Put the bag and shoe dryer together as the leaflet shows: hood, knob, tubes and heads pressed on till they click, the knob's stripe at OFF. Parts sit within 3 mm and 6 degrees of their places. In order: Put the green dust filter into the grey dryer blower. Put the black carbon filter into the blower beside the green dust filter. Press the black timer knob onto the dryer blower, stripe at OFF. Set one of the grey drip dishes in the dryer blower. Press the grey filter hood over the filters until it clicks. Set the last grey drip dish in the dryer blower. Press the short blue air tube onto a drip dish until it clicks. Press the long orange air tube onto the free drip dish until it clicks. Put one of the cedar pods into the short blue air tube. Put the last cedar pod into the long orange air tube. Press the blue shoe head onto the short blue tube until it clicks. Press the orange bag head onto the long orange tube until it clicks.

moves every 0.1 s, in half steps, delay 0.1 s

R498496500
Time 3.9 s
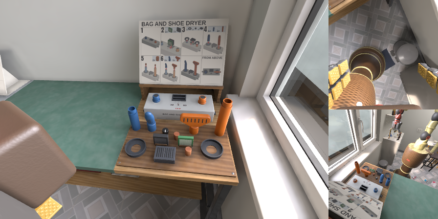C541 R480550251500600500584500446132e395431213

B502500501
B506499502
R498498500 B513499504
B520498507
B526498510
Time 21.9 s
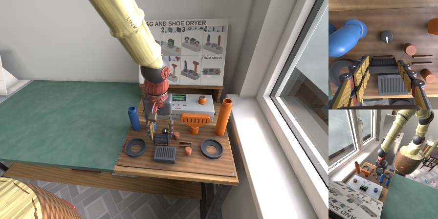C541 R492619351500600500599500488059e452463306

R500470500
R502440502
R502416502
R502398509
R504392519
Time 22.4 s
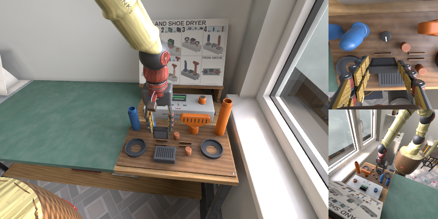C541 R492607351500600501599500488059e449457302

R513402539
R523422561
R531460583
R535490601
R538508607
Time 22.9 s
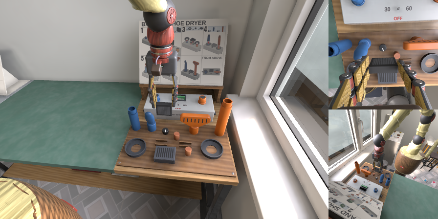C541 R497589365499600500599501488059e445451301

R538510607
R537508605
R537506603
R537506605
R535512603
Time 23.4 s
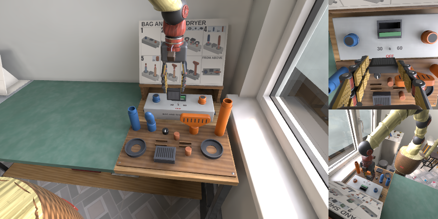C541 R507591393499600499599501488059e453467318

R531526590
R525538572
R514538542
R505528517
R500512500
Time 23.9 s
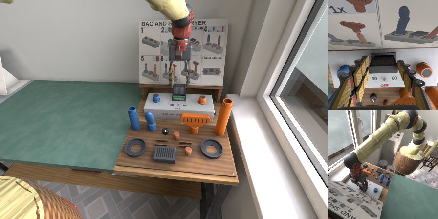C541 R514600411499600499599501488059e459486332

hold
hold
R498498500
hold
hold
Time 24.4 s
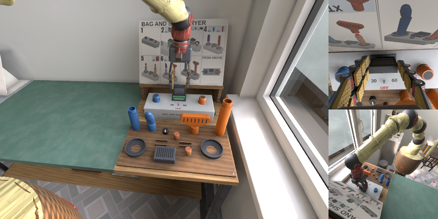C541 R514601411499600500599501488059e459487332

hold
hold
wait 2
R498500498498500498500
R500504498496500497500
R498506498
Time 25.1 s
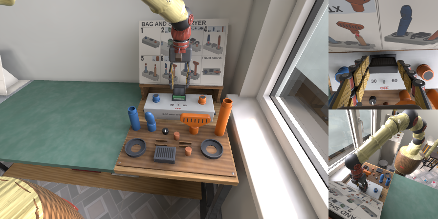C541 R514601411500600500599500488059e459487332

R498504498
R499504496
R499506496
R498508498
R500512498
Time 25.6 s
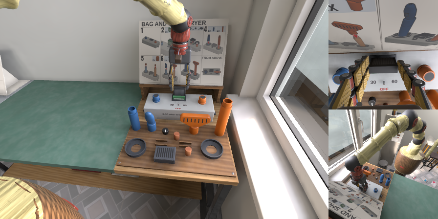C541 R514603411500600499599500488059e459488333

R500510498
R499508496
R499506496
R498506498
R500508498
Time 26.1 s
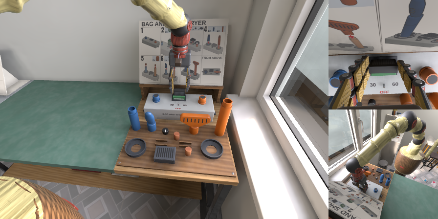C541 R514607411500600499599500488059e460490333

R500508498
R500508498
R500508498
R500508498
R500508498
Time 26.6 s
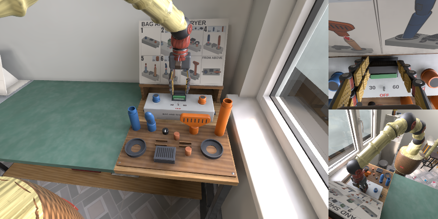C541 R514610411500600499599500488059e460492334

R499508496
R499508496
R501506496
R500506498
hold
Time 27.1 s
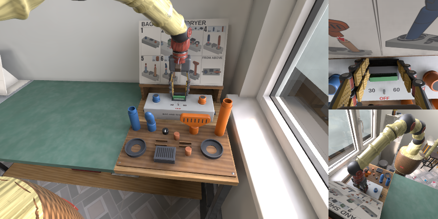C541 R514612411500600499599500488059e460493335

hold
R498496498
R498496498500500500500
hold
hold
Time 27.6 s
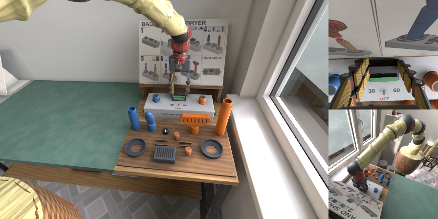C541 R514613411500600499599500488059e461494335

R498496498500500498511
hold
R498496498500500500500
hold
hold
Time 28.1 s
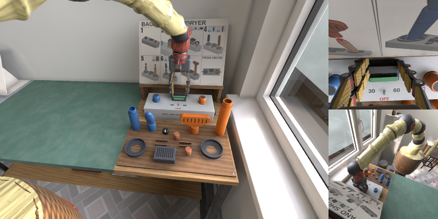C541 R514612411500600499599500488061e461493335

hold
R498494498
R498486498
R497472493500496498476
R492452478500488498500
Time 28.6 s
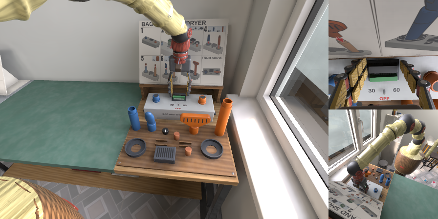C541 R514612411500600499599500488070e460493335

R482444456500476500500
R471448427500462500500
R465460408500450502500
R461466399500446502500
R463470399498444502500
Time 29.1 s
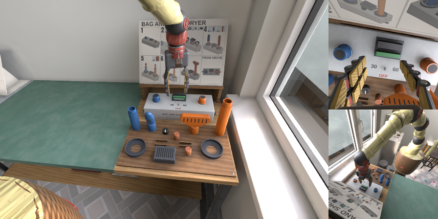C541 R509601398501600500599499513070e456476325

R463472399498444502500
R462478401498444502500
R462488403498446502500
R466516414498452502500
R477556440498468502500
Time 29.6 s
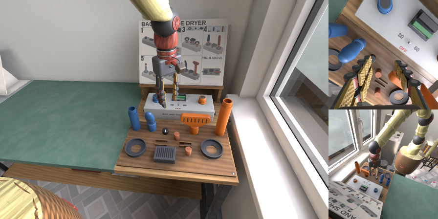C541 R499596373501600500581499559046e448459309

R488588467498484502500
R495596485498492502500
R498578491500494500500
R496550489
R496524491
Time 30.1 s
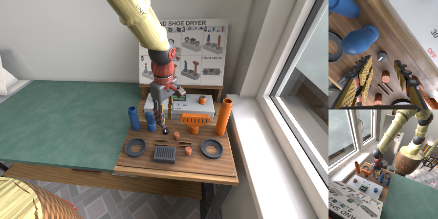C541 R496615365500600499570501572046e452466312

R495506493
R496500497
hold
hold
R500504500
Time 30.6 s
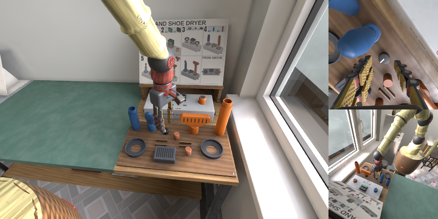C541 R496619364500600499570500572046e453468313

R500514502500504500500
R500530502500506500500
R500540502502508500500
R498536500
R498524500502502498470
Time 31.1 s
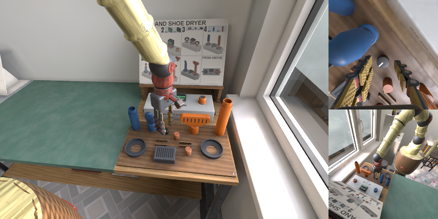C541 R496625364500600499572501569046e455472315

R498512500500500498500
R498504498
hold
hold
hold
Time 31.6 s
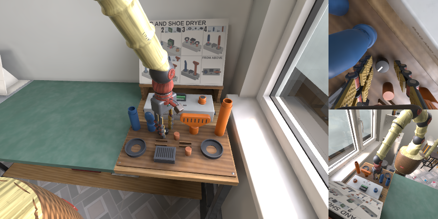C541 R496629365501600500573500569043e456474316

hold
hold
hold
hold
R498486498
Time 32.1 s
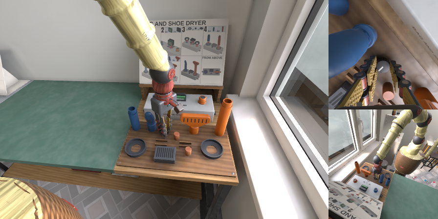C541 R496629365501600500573500569026e456474316

R498472500
R500448500
R500428502
R506408511
R510402522500502502500
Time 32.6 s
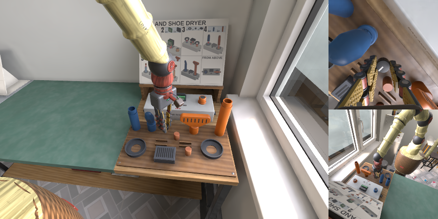C541 R496620365501600500573499569026e454468313

R523424547500504502500
R537454570500506502500
R546486586498508502500
R549502591500508500500
R545508582502508498500
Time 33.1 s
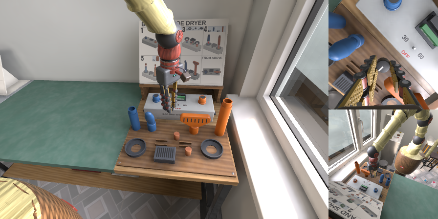C541 R503604378499600499575501566026e454467315

R538506568
R522508543502504498500
R510512520
R501508504
hold
